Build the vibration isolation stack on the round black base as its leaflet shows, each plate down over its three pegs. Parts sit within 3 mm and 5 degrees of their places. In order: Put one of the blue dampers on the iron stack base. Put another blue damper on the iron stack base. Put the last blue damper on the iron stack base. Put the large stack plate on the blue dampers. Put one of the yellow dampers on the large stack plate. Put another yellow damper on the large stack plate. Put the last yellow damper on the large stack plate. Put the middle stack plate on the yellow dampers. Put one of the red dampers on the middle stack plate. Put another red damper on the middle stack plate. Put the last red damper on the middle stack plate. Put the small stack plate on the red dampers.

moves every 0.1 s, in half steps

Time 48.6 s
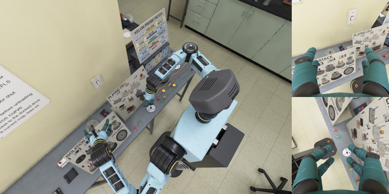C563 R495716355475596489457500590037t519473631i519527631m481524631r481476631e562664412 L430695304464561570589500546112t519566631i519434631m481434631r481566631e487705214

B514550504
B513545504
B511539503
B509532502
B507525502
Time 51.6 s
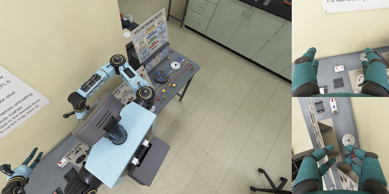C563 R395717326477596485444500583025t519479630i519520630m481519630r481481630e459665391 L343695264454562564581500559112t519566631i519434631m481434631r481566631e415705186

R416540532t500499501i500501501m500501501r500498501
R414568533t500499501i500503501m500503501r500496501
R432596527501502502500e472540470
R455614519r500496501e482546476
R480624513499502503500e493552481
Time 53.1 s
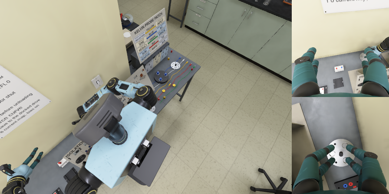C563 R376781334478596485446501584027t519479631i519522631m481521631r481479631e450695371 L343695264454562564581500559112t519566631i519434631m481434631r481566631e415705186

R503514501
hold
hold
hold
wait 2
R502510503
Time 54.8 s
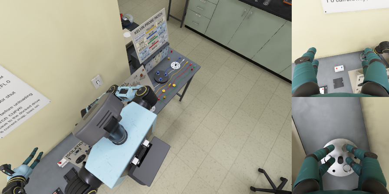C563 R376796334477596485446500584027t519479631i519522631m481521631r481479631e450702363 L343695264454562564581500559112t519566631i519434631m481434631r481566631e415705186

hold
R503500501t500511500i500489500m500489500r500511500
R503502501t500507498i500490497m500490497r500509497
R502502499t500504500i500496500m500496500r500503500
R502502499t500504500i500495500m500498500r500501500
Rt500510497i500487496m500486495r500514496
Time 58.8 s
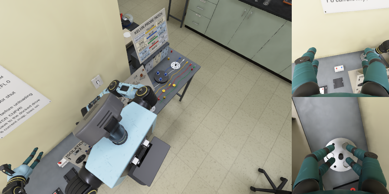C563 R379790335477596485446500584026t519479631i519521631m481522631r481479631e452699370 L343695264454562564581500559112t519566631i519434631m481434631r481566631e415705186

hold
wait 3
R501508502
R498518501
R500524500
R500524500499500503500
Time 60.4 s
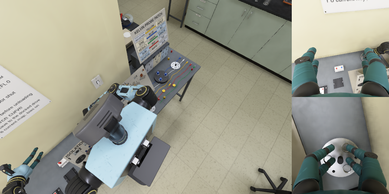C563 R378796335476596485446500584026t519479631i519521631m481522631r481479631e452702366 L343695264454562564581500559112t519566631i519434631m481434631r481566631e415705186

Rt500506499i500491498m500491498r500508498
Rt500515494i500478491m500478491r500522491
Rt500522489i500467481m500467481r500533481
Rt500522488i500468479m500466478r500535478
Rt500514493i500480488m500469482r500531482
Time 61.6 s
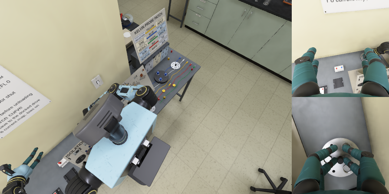C563 R378796335476596485446500584007t519487630i519511629m481514630r481486631e452702366 L343695264454562564581500559112t519566631i519434631m481434631r481566631e415705186

Rt500521488i500470480m500466478r500535477
Rt500515491i500478485
Rt500509495i500486491m500473485r500527484
Rt500502499i500495497m500482491r500519491
Rt500496502i500504502m500491497r500509497
Rt500491503i500512504m500499499r500502499
Ri500511504m500498500
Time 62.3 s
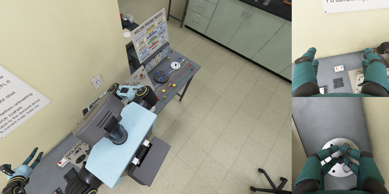C563 R378796335476596485446500584006t519487629i519509627m481514630r481486631e452702366 L343695264454562564581500559112t519566631i519434631m481434631r481566631e415705186

Rt500499500i500502501m500492497r500509496
Rt500513494i500483491m500477489r500523488
Rt500522488i500469480m500466478r500535478
Rt500519490i500473482m500466478
Rt500512494i500483489m500470481r500531481
Rt500505498i500491495m500478488r500523488
Rt500499501i500500501m500486494r500514494
Rt500493503i500509504m500496498r500505498
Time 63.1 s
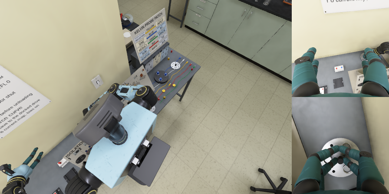C563 R378796335476596485446500584000t519491627i519504625m481513630r481487630e452702366 L343695264454562564581500559112t519566631i519434631m481434631r481566631e415705186

Rt500492503i500512504m500498499r500502499
hold
Rt500506497i500492496m500484493r500516493
Rt500518491i500475486m500471484r500529484
Rt500522489i500469481m500466479r500535478
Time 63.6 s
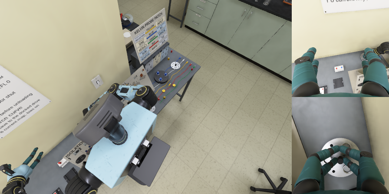C563 R378796335476596485446500584000t519493626i519503624m481513630r481487630e452702366 L343695264454562564581500559112t519566631i519434631m481434631r481566631e415705186

Rt500514492i500478486m500467479
Rt500508496i500487493m500473485r500527485
Rt500502499i500496498m500482491r500519491
Rt500496502i500505502m500491496r500509496
Rt500491504i500512505m500499500r500502500
hold
Rt500499501i500502501m500492497r500509497
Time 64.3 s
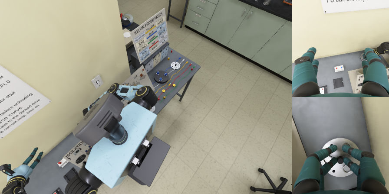C563 R378796335476596485446500584012t519485630i519513629m481514630r481486631e452702366 L343695264454562564581500559112t519566631i519434631m481434631r481566631e415705186

Rt500513494i500483491m500477489r500523488
Rt500523488i500469480m500466478r500535478
Ri500473482m500466478r500534477
Rt500512494i500483489m500469481r500531481
Rt500505498i500492496m500478489r500523488
Rt500499500i500501500m500486494r500514493
Rt500493503i500510504m500496499r500505499
Rt500491503i500512504m500498499r500502499
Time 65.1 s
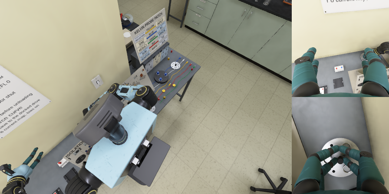C563 R378796335476596485446500584000t519490628i519505625m481513630r481486630e452702366 L343695264454562564581500559112t519566631i519434631m481434631r481566631e415705186

Rt500494503i500509504m500498499
Rt500507497i500491496m500484493r500517492
Rt500519491i500475486m500471484r500530483
Rt500522488i500469481m500466478r500535478
Rt500514492i500478486
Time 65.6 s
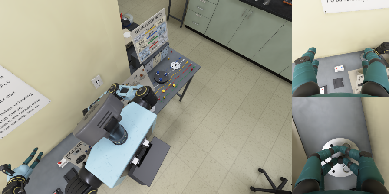C563 R378796335476596485446500584000t519493626i519503624m481513630r481487630e452702366 L343695264454562564581500559112t519566631i519434631m481434631r481566631e415705186

Rt500508496i500487492m500473485r500527485
Rt500502499i500496498m500482491r500519491
Rt500496502i500505502m500491496r500509496
Rt500491504i500512505m500499500r500502500
Rt500492503
Rt500502499i500498499m500487495r500513495
R502500499t500516492i500479488m500473486r500527485
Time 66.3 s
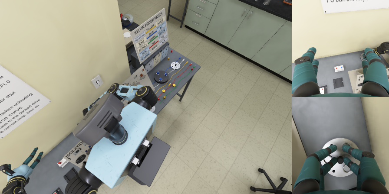C563 R378796335476596485446500584011t519485630i519512629m481514630r481486631e452702366 L343695264454562564581500559112t519566631i519434631m481434631r481566631e415705186

Rt500522488i500469480m500465478r500535477
Ri500476484
Rt500510495i500485491m500472483r500529483
Rt500484505i500512505m500474485r500526485
Ri500515505
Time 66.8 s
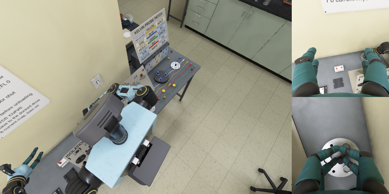C563 R378796335476596485446500584000t519491627i519503625m481513630r481487630e452702366 L343695264454562564581500559112t519566631i519434631m481434631r481566631e415705186

Rt500487504i500515505
Ri500513504
hold
hold
Rt500501500
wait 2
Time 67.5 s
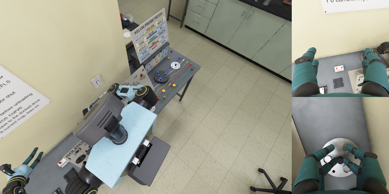C563 R378796335476596485446500584026t519479631i519521631m481513630r481487630e452702366 L343695264454562564581500559112t519566631i519434631m481434631r481566631e415705186

hold
R503494501
R503488501
R503478501
R503470498
R506464498
R507458500
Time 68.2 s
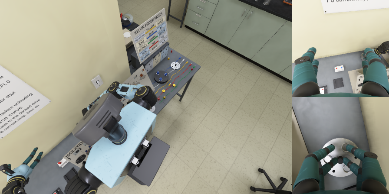C563 R378793335476596485446500584026t519479631i519521631m481513630r481487630e452700369 L343695264454562564581500559112t519566631i519434631m481434631r481566631e415705186

R506460501
R504466500
hold
hold
R503494501
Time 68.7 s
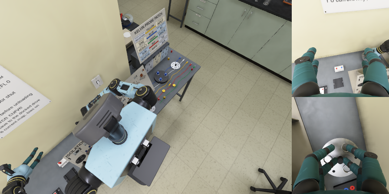C563 R378788335476596485446500584026t519479631i519521631m481513630r481487630e453698372 L343695264454562564581500559112t519566631i519434631m481434631r481566631e415705186

hold
hold
R504484500e492492503
R504472500e494484509
R504458500e493478516
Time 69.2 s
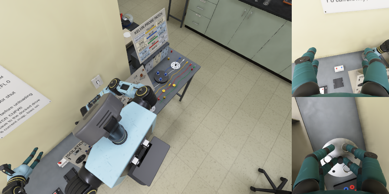C563 R378786335476596485446500584026t519479631i519521631m481513630r481487630e453697373 L343695264454562564581500559112t519566631i519434631m481434631r481566631e415705186

R504446500e497474521
R506434498e499470524
R506422498e501466528
R506410498e502460529
R508400497e499456529
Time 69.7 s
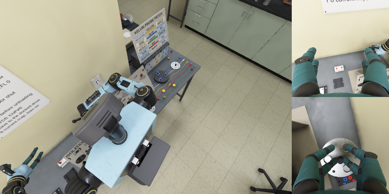C563 R379772335476596485446500584026t519479631i519521631m481513630r481487630e453690379 L343695264454562564581500558112t519566631i519434631m481434631r481566631e415705186

R507392496e498450527
R507386496e499450524
R505384497e499450522
R506384498e496450517
R506384498e498448515
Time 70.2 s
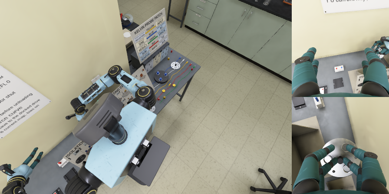C563 R379749334476596485447500585026t519479631i519521631m481513630r481487630e454679385 L343695264454561564581500558112t519566631i519434631m481434631r481566631e415705186

R508384497e499450513
R510384496e495450508
R511384495e497452507
R522388493e505450511
R537394491
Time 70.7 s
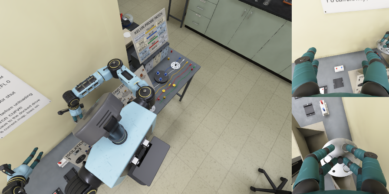C563 R381725333476596485446500584026t519479631i519521631m481513630r481487630e455669388 L343695264454562564581500558112t519566631i519434631m481434631r481566631e415705186

R559414489
R576434485
R584460483501500497500
R579476483
R571490486
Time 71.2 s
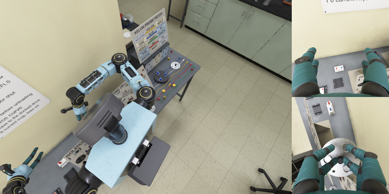C563 R394712330476596485446500584026t519479631i519521631m481513630r481487630e462663393 L343695264454561564581500558112t519566631i519434631m481434631r481566631e415705186

R559496489
R547498492e516492511
R536498494
R523496495
hold
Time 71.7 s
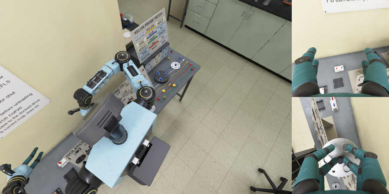C563 R405712328476596485447500585026t519479631i519521631m481513630r481487630e466663396 L343695264454562564581500558112t519566631i519434631m481434631r481566631e415705186

hold
hold
hold
B494496498
B485488495
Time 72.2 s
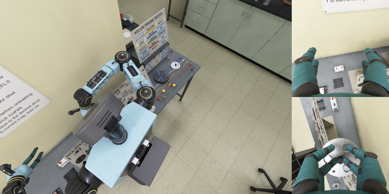C563 R405713328477596485447500585026t519479631i519521631m481513630r481487630e467662396 L343696264454562564581500558112t519566631i519434631m481434631r481566631e416705186

B474480492
B464474488
R521492503 B456468486
B452464484
B450463484
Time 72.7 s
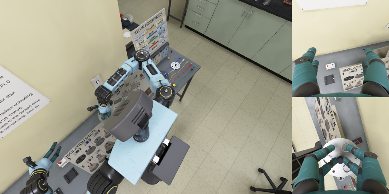C563 R430712332476596486450500587026t519479631i519521631m481513630r481487630e497662398 L366695271456561566583500555112t519566631i519434631m481434631r481566631e437705191

B450464484
B453466485
B459470486
B467475489
B477482492
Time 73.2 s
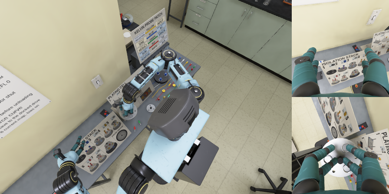C563 R466712337475596487455500589026t519479631i519521631m481513630r481487630e532663399 L398695280460561568587500550112t519566631i519434631m481434631r481566631e461705195

B487490496
B496496499
B500495500
B501488499
B501480498
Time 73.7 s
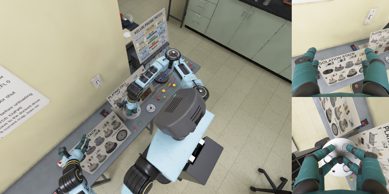C563 R470713338475596488456500590026t519479631i519521631m481513630r481487630e539663401 L401696282461562569587500549112t519566631i519434631m481434631r481566631e466705198

B500473497
B499466497
B499460497
B500455496
B500450495
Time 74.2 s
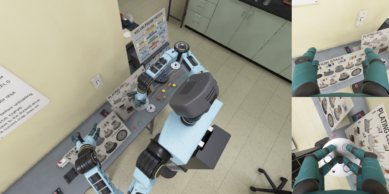C563 R483712353475596488457500590026t519479631i519521631m481513630r481487630e553663416 L414695298462561569587500548112t519566631i519434631m481434631r481566631e477705214

B500446495
B500442495
B499438494
B499434494
B499432494
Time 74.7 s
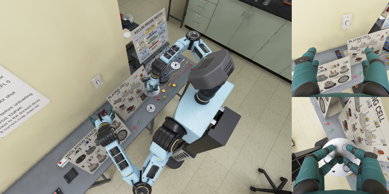C563 R506713381475596488459500591026t519479631i519521631m481513630r481487630e576663440 L436695327463562570589500546112t519566631i519434631m481434631r481566631e496705240

B500431494
B500430494
B499429494
B499430494
B500432493
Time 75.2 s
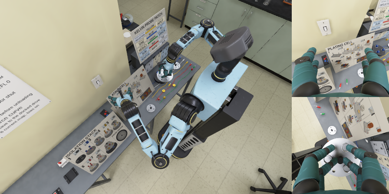C563 R529713409475596489461500592026t519479631i519521631m481513630r481487630e603663469 L458696356465562570589500545112t519566631i519434631m481434631r481566631e519705270

B500434493
B499436494
B499439495
B499443495
B500447495
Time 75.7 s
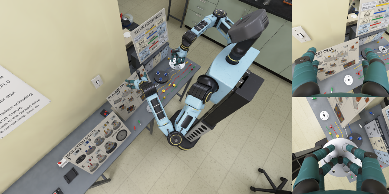C563 R555713436474596489463500593026t519479631i519521631m481513630r481487630e629663494 L482695385466562571590500543112t519566631i519434631m481434631r481566631e540705297

B500452496
B500458497
B499464497
B500470497
B500476498
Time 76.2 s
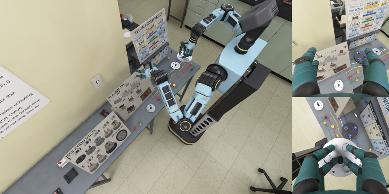C563 R573713455474596490464500593026t519479631i519521631m481513630r481487630e646663509 L500695405467562572591500541112t519566631i519434631m481434631r481566631e554705314

B500483498
B500490499
hold
hold
hold
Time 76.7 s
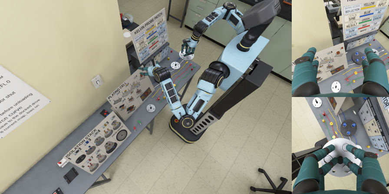C563 R576713459474596490465500594026t519479631i519521631m481513630r481487630e649663513 L503695409468562572591500541112t519566631i519434631m481434631r481566631e557705318

R503498497 L501502496
R506506500e500510500 L506510500e497510500
R507518502e500522500 L507520502e497522500
R507530502e500536500 L507532502e496536501
R503542500e500544500 L503544500e499544501
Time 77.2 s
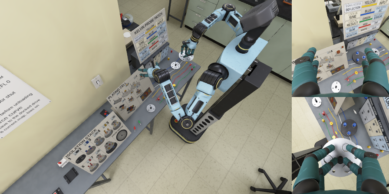C563 R576716458474596490465500594026t519479631i519521631m481513630r481487630e649666513 L503699409468562572591500541112t519566631i519434631m481434631r481566631e557708318

R501552499e500552500 L501556499e503552500
R501556499e500554500 L503560497e504554499
R504554499e500554500 L504558499e503554500
R506550500e500552500 L504554499e500552500
R506548500e500552500 L506550500e499550501
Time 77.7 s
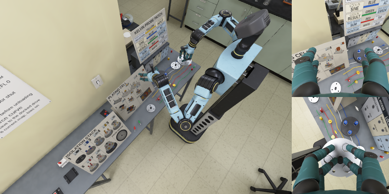C563 R576729458474596490465500594026t519479631i519521631m481513630r481487630e649678513 L503712409468561572591500541112t519566631i519434631m481434631r481566631e558720318

R506544500e500548500 L504548499e497548500
R504546499e500548500 L504548499e497548500
R504544499e500548500 L503546500e496548501
R504542499e500548500 L503546500e496548501
R504544499e500548500 L504548499e497548500
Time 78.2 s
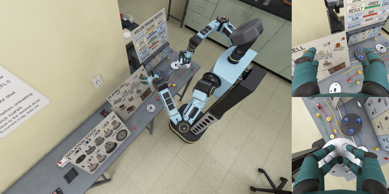C563 R576739458474596490465500594026t519479631i519521631m481513630r481487630e649689513 L503722409468562572591500541112t519566631i519434631m481434631r481566631e558731318

R503546500e500550500 L504550499e499550499
R503548500e500550500 L504550499e497552500
R503548500e500550500 L503550500e496552501
R504546499e500550500 L503550500e496552501
R504546499e500552500 L504550499e497552500
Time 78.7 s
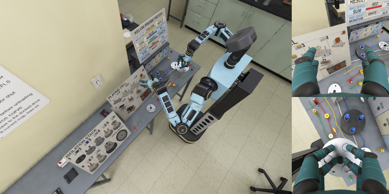C563 R576751458474596490465500594026t519479631i519521631m481513630r481487630e649700513 L503734409468562572591500541112t519566631i519434631m481434631r481566631e558743318

R504548499e500552500 L504552499e500552500
R504548499e500550500 L504550499e500550500
R504546502e500548500 L503548500e497548500
R504544502e500548500 L503546500e496548501
R503538500e500546500 L504542499e493546501
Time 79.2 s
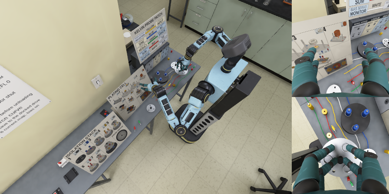C563 R576763458474596490465500594026t519479631i519521631m481513630r481487630e649712513 L503745409468562572591500541112t519566631i519434631m481434631r481566631e558754318

R504530499e500542500 L504534499e490542501
R504518499 L504522499e490530501
hold
hold
hold
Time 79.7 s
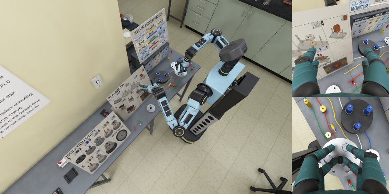C563 R576767458474596490465500594026t519479631i519521631m481513630r481487630e649718513 L503750409468562572591500541112t519566631i519434631m481434631r481566631e557760318

R496498504500498500500
R486500508500496500500
R473502515500492500500
R464504518501488499500
R454506525501482499500
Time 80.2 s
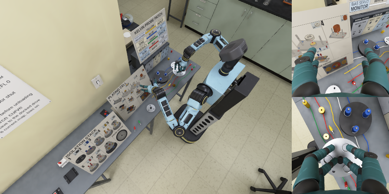C563 R572768461475596489461500592026t519479631i519521631m481513630r481487630e647719512 L503750409468562572591500541112t519566631i519434631m481434631r481566631e557760318

R446506530500476500500
R436508534500470500500
R428510538501468501500
R427512537501468501500e454504478
R430512537501470501500
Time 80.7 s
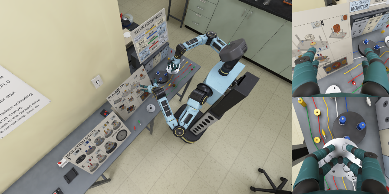C563 R557772468478596483442501581026t519479631i519521631m481513630r481487630e639721509 L503750409468562572591500541112t519566631i519434631m481434631r481566631e557760318

R440512533501474501500
R451512527501480501500
R467516518501488501500
R481518512501494501500
R494512506
